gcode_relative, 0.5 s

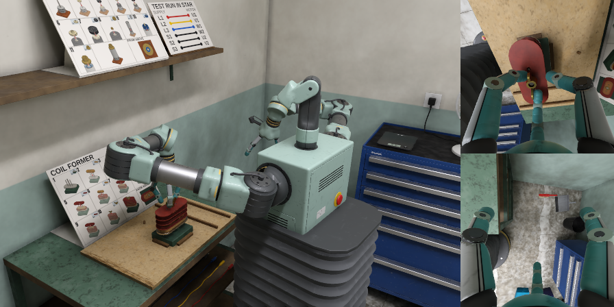R 431 -356 205, 39 -14 -91, -28 -96 2, 142, tips 0 -82 147, 71 41 147, -71 41 147. L 459 170 159, 0 0 -100, 88 47 0, 34, tips 0 25 146, 22 -13 147, -22 -11 147. Camera -520 998 878, 59 -71 -39, -76 -65 1

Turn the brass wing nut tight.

T2 G91 G1 X-4.3 Y-11.7 Z-0.3 A-0.1 B0.0 C-60.3 S34.1
T2 M100 (middle) 1.1 -0.6 0.7
